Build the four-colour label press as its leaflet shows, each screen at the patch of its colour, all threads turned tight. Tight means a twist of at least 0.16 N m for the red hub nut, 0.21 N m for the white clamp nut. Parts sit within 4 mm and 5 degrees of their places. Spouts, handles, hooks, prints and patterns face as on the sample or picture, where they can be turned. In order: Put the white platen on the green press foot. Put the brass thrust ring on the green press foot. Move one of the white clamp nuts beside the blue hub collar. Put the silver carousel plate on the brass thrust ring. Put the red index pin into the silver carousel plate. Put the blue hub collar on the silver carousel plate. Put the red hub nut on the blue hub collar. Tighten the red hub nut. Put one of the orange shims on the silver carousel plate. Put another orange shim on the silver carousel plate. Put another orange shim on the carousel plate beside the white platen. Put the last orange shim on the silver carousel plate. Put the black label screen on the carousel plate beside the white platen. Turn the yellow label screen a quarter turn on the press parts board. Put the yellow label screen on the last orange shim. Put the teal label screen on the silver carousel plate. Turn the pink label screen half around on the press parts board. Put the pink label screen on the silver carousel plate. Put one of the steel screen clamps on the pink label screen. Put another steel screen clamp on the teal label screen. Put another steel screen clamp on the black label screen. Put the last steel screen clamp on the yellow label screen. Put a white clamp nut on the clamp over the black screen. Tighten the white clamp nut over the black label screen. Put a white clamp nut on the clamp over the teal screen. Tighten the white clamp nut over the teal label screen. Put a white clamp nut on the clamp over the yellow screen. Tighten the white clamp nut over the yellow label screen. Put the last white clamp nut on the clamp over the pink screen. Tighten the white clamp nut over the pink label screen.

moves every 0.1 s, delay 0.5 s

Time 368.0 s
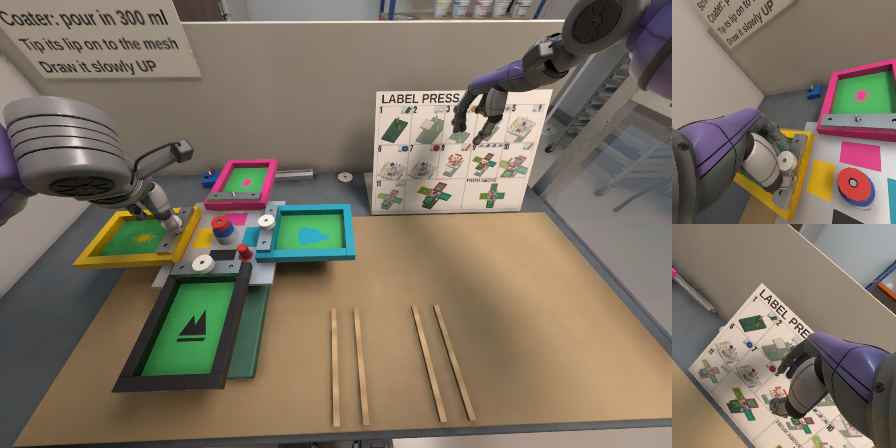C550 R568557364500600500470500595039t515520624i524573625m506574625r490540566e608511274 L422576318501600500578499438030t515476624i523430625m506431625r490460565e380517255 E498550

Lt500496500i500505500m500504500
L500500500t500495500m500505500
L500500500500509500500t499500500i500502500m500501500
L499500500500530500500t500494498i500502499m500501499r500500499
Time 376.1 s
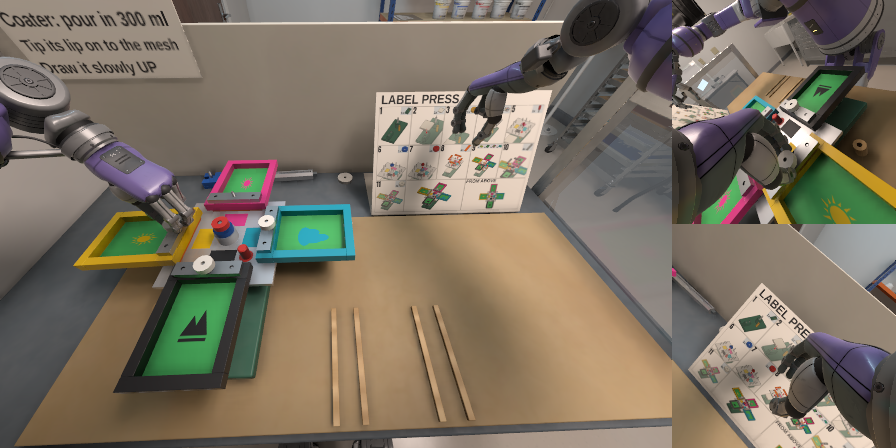C550 R568558365500600500470500595039t515520624i524573625m506574625r490540566e607511274 L422577318501600500408501539022t515471624i524434625m506434625r490457556e381521259 E497550

L499499500500543500500t501494499i499504499m500503499
L499499500500521500500t501500500i500499500m500501500
L499499500500490500500t500501500m500499500
L499500501500463500500t500501500i500498500m500498500
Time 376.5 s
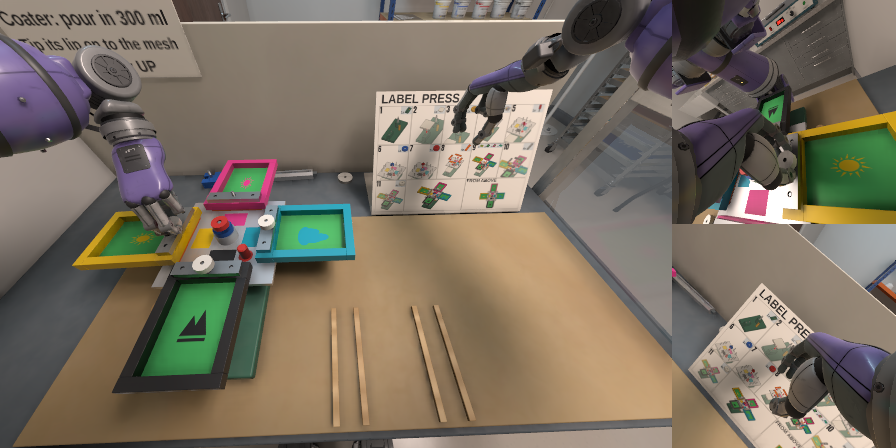C550 R568557364500600500470500595039t515520624i524573625m506574625r490540566e607511274 L422576318500600500466500594022t515471624i524434625m506434625r490457556e392518275 E498550

L499501500500448500500t500501500i500498500m500498500e485503486
L499501500500443500500t500502500i500498500m500498500
L500500500500442500500m500499499
Re500502500 L500500499500442500500e472504465
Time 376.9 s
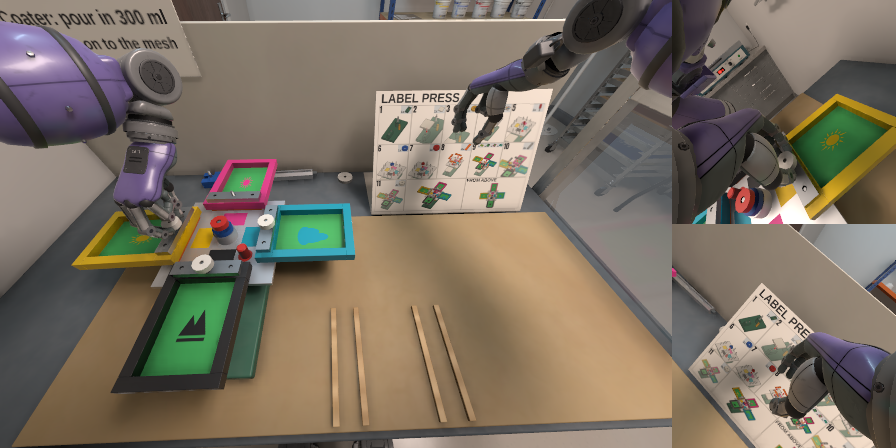C550 R568557364500600500470500595039t515520624i524573625m506574625r490540566e607511274 L422576318500600500513500599024t514473624i524433625m505434626r490457556e397516280 E497550

L500499499500443500500
L500499499501443499500r500501502
L500499500501442499500t501501500r500501503e476504450
L500500499501442499500r500501504
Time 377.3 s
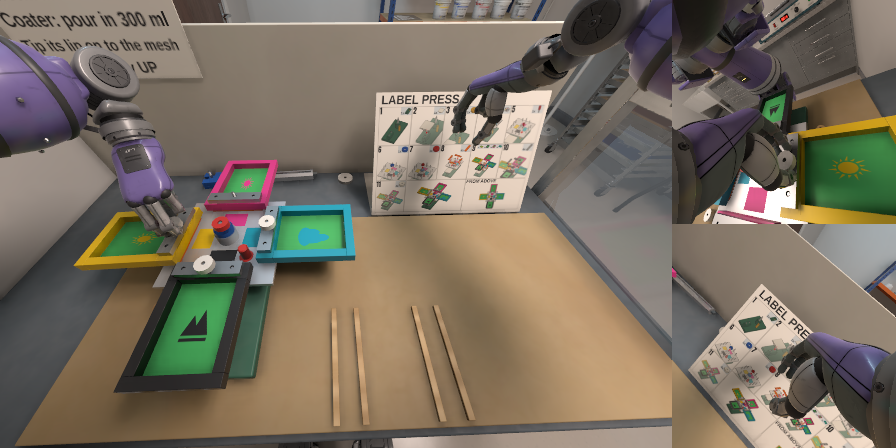C550 R568558365500600500470500595039t515520624i524573625m506574625r490540566e607511274 L422577319500600500444500583029t514474624i524431625m506430626r490457556e392518275 E498550

L501500500501445499500r500501504
L501500499501447499500
L501499500501451499500
L501499500500453500500
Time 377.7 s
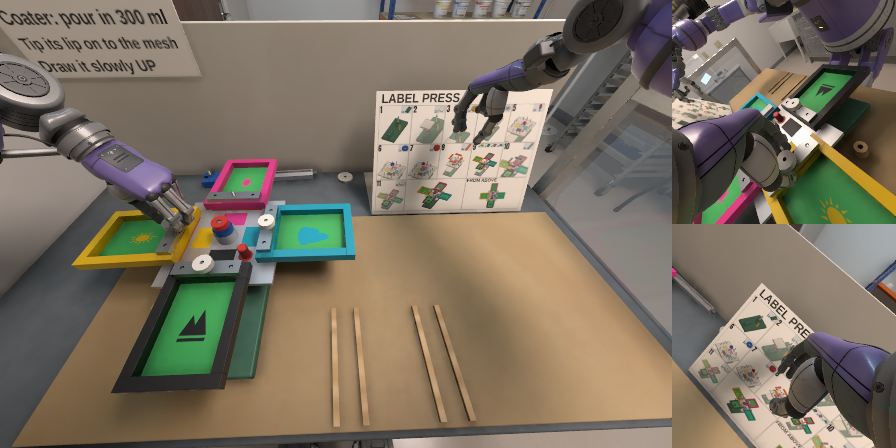C550 R568557364500600500470500595039t515520624i524573625m506574625r490540566e607511274 L421576318499600500401499514030t514475624i524430625m506430625r490458557e381519258 E497550

L501500499500454500500r500501502
L501500500500454500500m501500501r500501503
L501500500500455500500r500500503
L500500501501453500500r500500502
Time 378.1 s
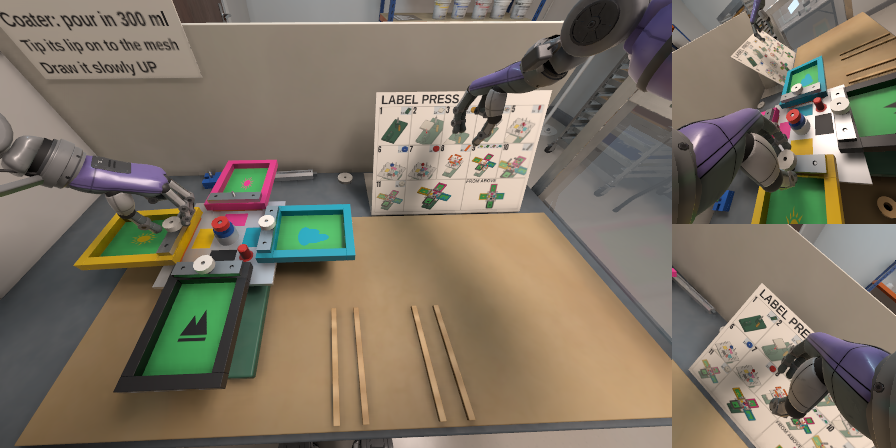C550 R568558365500600500470500595039t515520624i524573625m506574625r490540566e607511274 L421576318499600500420499441031t515476624i524430625m506430625r490459561e374523240 E497550

L500500501501450500500
Re500500499 L500499501501447500500r500500501e511485541
L501500501500445500500
L500499501500443501500e524479557
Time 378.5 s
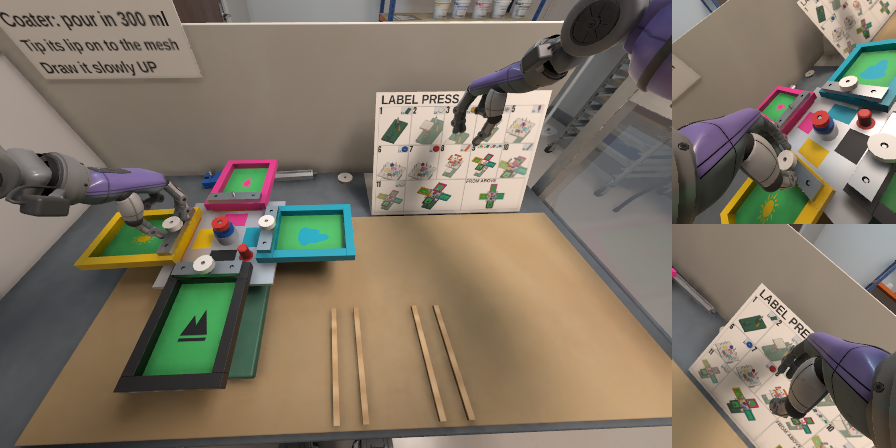C550 R568558365500600500470500595039t515520624i524573625m506574625r490540566e607511274 L422577318500600499474499403031t515476624i524430625m506430625r490460564e373525233 E497550

Re501504500 L500500501499442501500e529480557
L500499501499449501500
L500500500499470501500
hold
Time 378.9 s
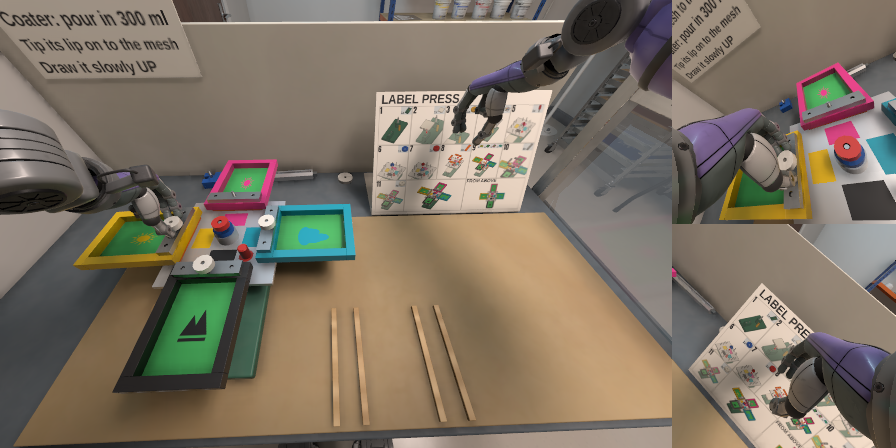C550 R568557364500600500470500595039t515520624i524573625m506574625r490540566e607510274 L422576318501600500544500410031t515476624i524430625m506430626r490460566e375521243 E498550

hold
hold
Lt500496500i500504500m500505500
L500500501500504500500t500495500i500505500
